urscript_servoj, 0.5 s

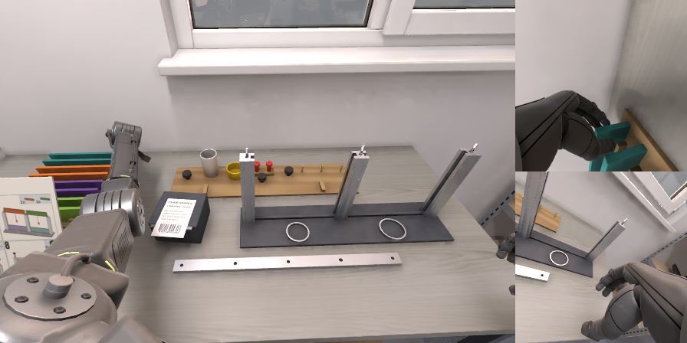R joints 125 56 -125 127 65 -58 74, 488 -186 196, 1 2 -100, 100 9 1, 46, tips 12 10 105, 20 69 106, 5 69 106, -8 34 56, -18 33 50. L joints 40 42 32 39 -23 -48 -20, 438 796 47, -38 55 -74, -83 -56 0, 16, tips 13 -25 104, 20 -53 106, 5 -54 105, -8 -34 56, -18 -33 50. Torso joints 635. Base. Head 32 41. Camera 124 46 563, 63 40 -66, 53 -85 0
servoj([2.1788, 0.9806, -2.1809, 2.2141, 1.1402, -1.0156, 1.2876]) # right
rq_move(109) # right
set_thumb([0.012, 0.010, 0.105]) # right
set_index([0.020, 0.069, 0.106]) # right
set_middle([0.005, 0.069, 0.106]) # right
set_ring([-0.008, 0.034, 0.056]) # right
set_little([-0.018, 0.033, 0.050]) # right
servoj([0.7023, 0.7280, 0.5501, 0.6891, -0.4000, -0.8310, -0.3501]) # left
rq_move(205) # left
set_thumb([0.013, -0.025, 0.104]) # left
set_index([0.020, -0.053, 0.106]) # left
set_middle([0.005, -0.054, 0.105]) # left
set_ring([-0.008, -0.034, 0.056]) # left
set_little([-0.018, -0.033, 0.050]) # left
set_torso([0.635])
set_base([0.000, 0.000, 0.0000])
set_head([0.5600, 0.7225])

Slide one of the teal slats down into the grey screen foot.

rq_move(108) # right
set_thumb([0.012, 0.009, 0.105]) # right
set_index([0.020, 0.070, 0.106]) # right
servoj([0.7097, 0.7313, 0.5465, 0.6747, -0.4032, -0.8232, -0.3469]) # left
rq_move(255) # left
set_thumb([0.013, -0.028, 0.105]) # left
set_index([0.020, -0.047, 0.105]) # left
set_middle([0.005, -0.044, 0.105]) # left
set_little([-0.017, -0.033, 0.051]) # left
set_base([0.000, 0.000, 0.0002])
